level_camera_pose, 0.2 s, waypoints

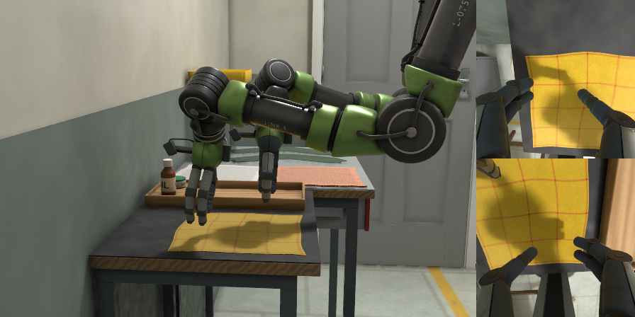R 58 280 1120, -5 100 1, 8 0 100, 56, tips 0 -37 145, 12 35 146, -12 36 147. L -70 293 1015, -11 99 -4, 18 6 98, 68, tips 0 43 145, 12 -42 146, -12 -42 146. Base. Camera 1154, 0 19 98, 100 1 0
R515570530495600501508500600056t500500500i500500500m500500500 L482573504489599496518506598068t500500500i500500500m500500500 B500500500

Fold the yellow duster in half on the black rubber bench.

R524575516501600500510500599057t500499500 L477576519499600498510502599068
